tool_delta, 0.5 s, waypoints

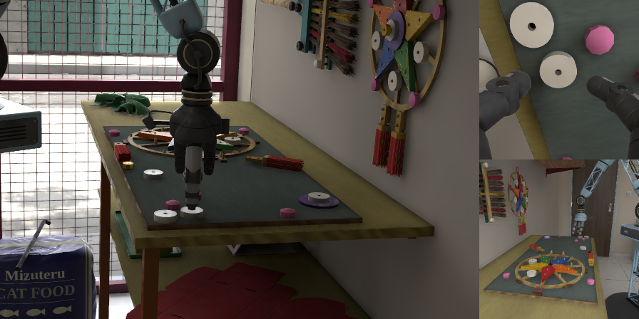R -68 455 1513, 0 100 0, -3 0 100, 57, tips 0 -41 176, 30 125 156, 0 39 178, -30 125 157. Base. Camera 517, 1 25 97, 100 -5 0

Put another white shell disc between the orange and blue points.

R500501528500500500501t500500500i500500500m500500500r500500500 B500500500
